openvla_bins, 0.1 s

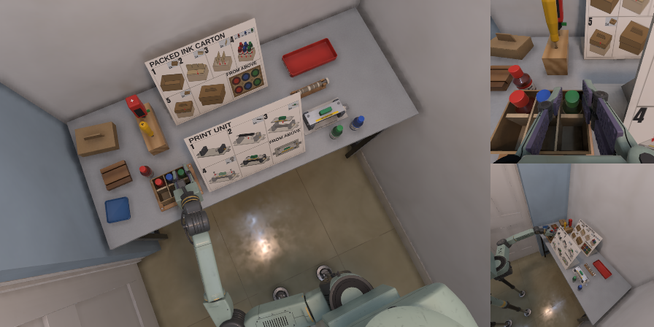R -236 36 1212, -34 -62 70, 91 -39 10, 33. Base. Camera 1295, 0 -22 -97

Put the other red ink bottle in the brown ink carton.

129 128 121 128 128 128 81 128 128 128
